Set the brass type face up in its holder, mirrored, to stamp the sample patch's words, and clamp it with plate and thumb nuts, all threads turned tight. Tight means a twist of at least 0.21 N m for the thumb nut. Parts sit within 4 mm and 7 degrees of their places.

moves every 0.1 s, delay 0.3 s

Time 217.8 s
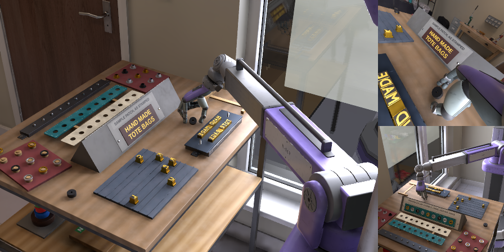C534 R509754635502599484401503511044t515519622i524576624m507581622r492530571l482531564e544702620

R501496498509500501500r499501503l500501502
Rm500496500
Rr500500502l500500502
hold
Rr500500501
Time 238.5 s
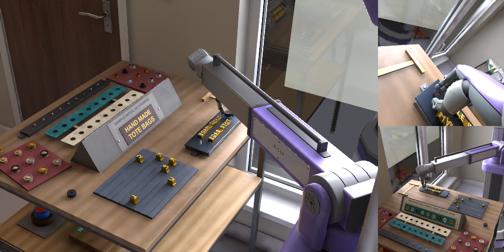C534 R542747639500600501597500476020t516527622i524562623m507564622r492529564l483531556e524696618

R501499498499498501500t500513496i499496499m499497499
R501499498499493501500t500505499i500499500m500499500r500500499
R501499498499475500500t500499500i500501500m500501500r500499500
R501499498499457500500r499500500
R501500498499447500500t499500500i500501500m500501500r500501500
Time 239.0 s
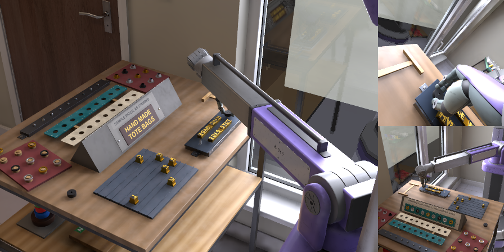C534 R542747639500600501598500480021t516527622i524562623m506564623r492529564l483531556e524696617

R500500498500444501500t499500500i500501500m500502500r500501500
R500500499500444501500t499498499i500503500m500504500r500500499
R500499499500445501500t499495499i500510500m500506500r500500503l500499503
R499499499501444501500t499497499i499509499r499501505l499500505
R500499499501444501500t499500500i499505500r499501506l499501510
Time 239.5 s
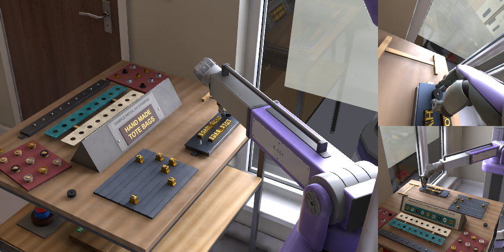C534 R542747638500600499577500564026t516524623i525565623m506567623r492529565l483531556e534696595

R500499499501444501500t500502500r499500503l499501507
R500499499501444501500t500502500i500499500r500501503l500501503
R500498499501444501500r500501503l500501502
R500498500501444502500r500501503l500501502
R500498501500445502500r500501503l500501503
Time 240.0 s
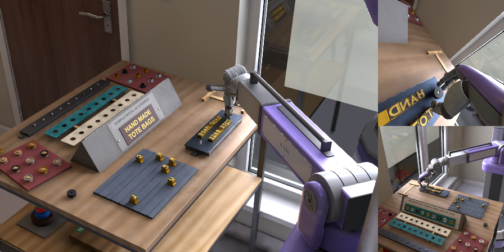C534 R542748638501600499488501599034t515523622i524572623m506571623r492530572l482531565e556696587

R500498501500445502500r500501503
R499498500500445502500r500500503l501500504
R499498500500445502500
R500498500500444501500l500500502
R500498500500444501500t500502500m500499500
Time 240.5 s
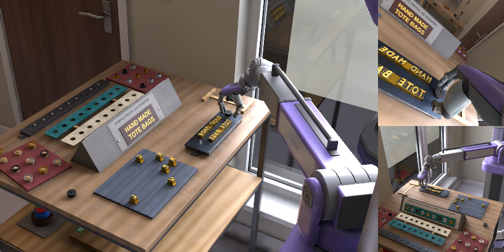C534 R542748638502600500410502543033t515523622i524572623m506571623r492531577l482532569e572696605

R500498500499444501500t500505500i500496500m500496500
R499498500499448501500m500496500
R499498500499466501500t500504500i500496500m500496500
Rt500504500i500496500m500501500
R500498499499497501500t499504500i500496500
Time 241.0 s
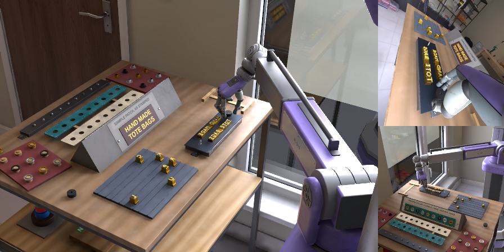C534 R542748638501600501414502449027t515527622i524569623m506568623r492531579l482532570e567696630

Rt499499500i500496500
Ri500496500
R500499500500504500500t500503499i500499500m500499500
R500500500501522500500t501509498i499498499m500497499r500500497l501500499
R500500500501542500500i499497499m500496499r500499496l502499496
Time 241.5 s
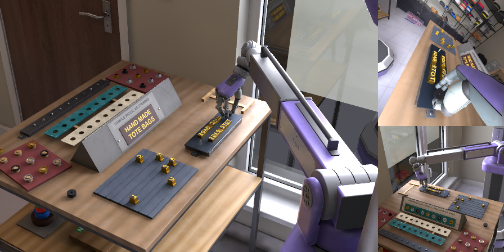C534 R542747638500600500421500439024t515527622i524564623m506569623r492531579l482532570e565696633

R500499499500553500500i499496499r500499496
R499499499500555501500t501508498i499494499m500496499r500499496l502499496
R500499500501554501500t501510497i499493499r500499496l501499496
R500499500501555500500t501512496i499493498m500495498r500499496l501499496
R501499500501555499500t502513496i498492498r500499496l501499496
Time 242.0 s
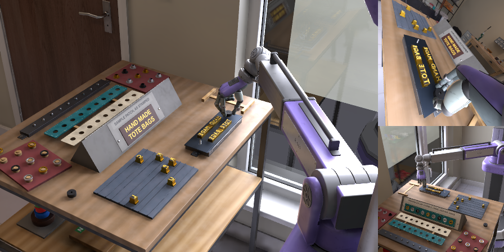C534 R542748638501600499400501506021t515530622i524564623m506567622r492530575l483531566e573696616

R501499500501555499500t502514496i498491498m499494498r500499496l501500497
R501499500502555500500r500499496l501500498
R501499500502554500500i498489497r500499496l500501498
R501499500501555500500t500513495r500499496
R502499501500555499500
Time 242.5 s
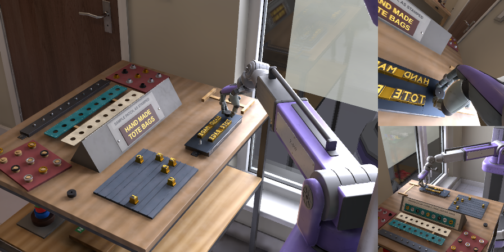C534 R542748638500600499452501588020t516531622i524565623m506567622r492529569l484530560e564696591

R502499500500555499500r500500497l500501498
R503499500501556499500
R503499500501556499500
R503499500500555499500i498491498m500496499r499501498
R503499499499555499500
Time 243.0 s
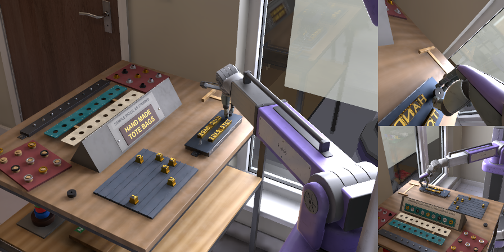C534 R542748638499600500558500582020t516530622i524564623m506565622r492528565l483531557e541696589

R503499498499555499500
R503499498499556500500t499516495m500498499
R503499498499552500500
R503499498498532500500
R502499498498512500500
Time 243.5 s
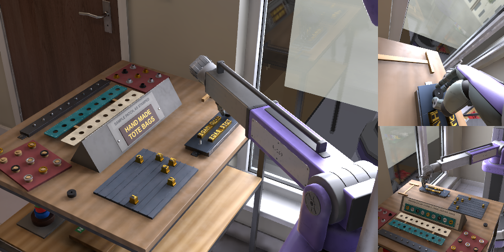C534 R542748639500600502600500495020t516529622i524563623m506565622r492529564l483531556e525696610

hold
hold
R502499497499498500500t500513497i499495499m500499500r500500499
R502499497499493500500t500504499i500498500
R502499498499475501500t500500499i500501500m500501500r499500500
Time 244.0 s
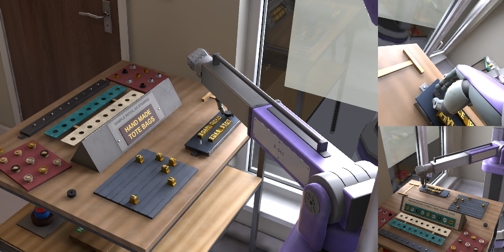C534 R542748639501600501597500476020t515528622i524563623m506565622r492529564l483531556e524696618

R502499498500457501500t500500499r499500500
R501500498500447501500t499500500i500501500m500502500r500501500
R501500498500444500500i500502500m500502500r501500500
R501500499500444500500t498499500i500504500m500504500l500500501
R500499499500444500500t499497499i500504500
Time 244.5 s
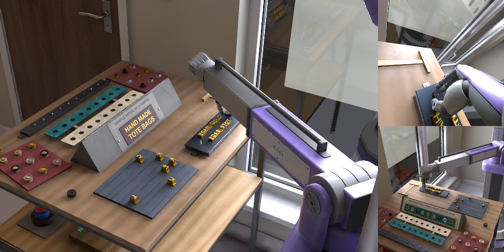C534 R542747638500600500596500528025t516525622i524564623m506566622r492529564l483531556e527696604

R500499499500444501500t499497499m500501500r499500500
R500499499501445501500t500499500i500503500m500501501r499500503l500499504
R500499499501445502500r499501506l500500508
R500499499501444502500i500502500m500502501l500500505
R501498500501445501500t500501500r500501503l500501508
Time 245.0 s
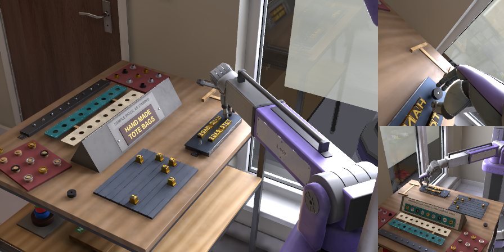C534 R542748638501600499517501598032t515522622i524569623m506570622r492529567l482531559e546696588

R501498500501444501500r500501503l500501505
R500498500500444502500r500501503l500502504
R500498500500445502500r500501503l500501502
R500498501500444502500r500501503l500501502
R500498500500444502500
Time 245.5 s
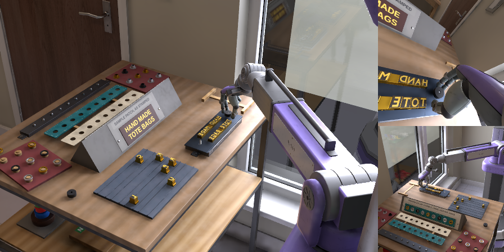C534 R542748638502600499434502575032t515523622i524571623m506571623r492530574l482532567e567696595

R500498500500445502500r500500502l500500502
R500498500500445502500t500502500i500499500m500498500l501500503
R500498500499445501500t500506500i500496500m500495500
R500498500499448501500
R500499500499467501500t500505500i500496500m500495500
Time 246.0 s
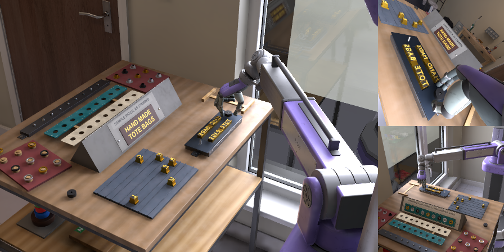C534 R542748638501600501401501484032t515524622i524571623m506571623r492531578l482532570e572696621

R500499500499487501500t500500499i500496500m501500500
Rt500499500i500496500
Ri500496500
R500499500500504501500i500495499
R500499500501523500500t500504499i499499500m499497499
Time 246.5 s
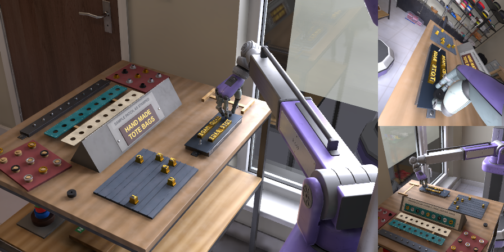C534 R542748638501600500421500438024t515527622i524564623m507568623r492531579l482532571e565696633

R500499500501543500500t501509497i499497499m499495498r500499496l501499497
R500499499500553500500l501499496
R500499500500554501500t501508498i499495499m500495499r500499496l502499496
R500498500501555500500t501509498i499494499m500494499r500499496l502499496
R501498500501556500500t501511497m500494498r500499496l501499496
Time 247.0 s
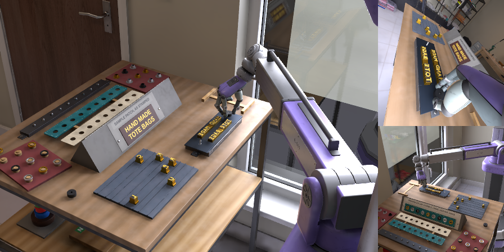C534 R542748638501600499401501486021t515529621i524564623m506566623r492531576l482531568e572696621

R501499500502555500500t501512496i498492498m500493497r500499496l501499496
R501499500502555500500t501513496i498491498m500492497r500499496l501500496
R502499500501556499500r500499496
R502499500501554499500r500499496l500500498
R501499500501554499500t500512496r500499496l500500498
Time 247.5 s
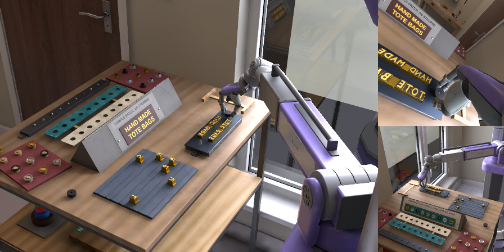C534 R542748638500600499436501577020t516530621i524564623m506566623r492529571l484530561e567696595

R502499500501555499500
R502499500501556499500r500500497l500501499
R503499500500556499500
R503499499500555499500
R503499499500556499500t498513496m500494498r500500497
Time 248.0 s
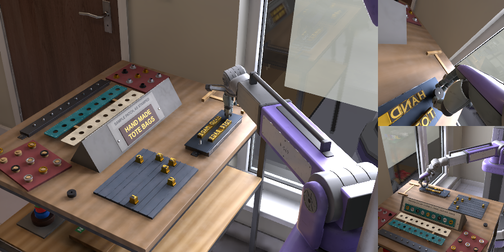C534 R542748638499600500531500595020t516530622i525564623m506565623r492528567l483530558e546696587

R503499499500556499500
R502499498499556499500
R502499498499555500500
R502499498499551500500
R502499498498532500500
